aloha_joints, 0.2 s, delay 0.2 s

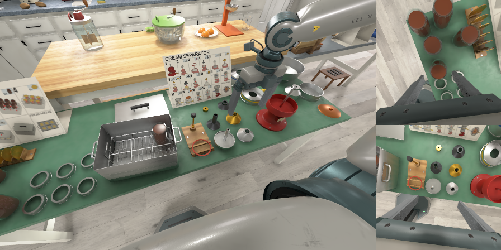R joints -26 124 22 133 -72 64 -127, 421 -362 260, 0 0 -100, 0 -100 0, 128. L joints 107 92 -110 105 -91 87 -87, 429 624 167, 0 -1 -100, 99 -17 0, 90. Torso joints 695. Base. Camera 124 -22 653, 58 -20 -79, -32 -95 0
[1.872, 1.597, -1.926, 1.824, -1.588, 1.517, -1.510, 0.71, -0.462, 2.165, 0.376, 2.315, -1.260, 1.110, -2.224, 1.00, 0.695, 0.000, 0.000, 0.000]

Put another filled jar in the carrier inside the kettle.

[1.859, 1.596, -1.933, 1.822, -1.596, 1.498, -1.512, 0.71, -0.461, 2.165, 0.376, 2.315, -1.261, 1.110, -2.223, 1.00, 0.695, 0.000, 0.000, 0.000]
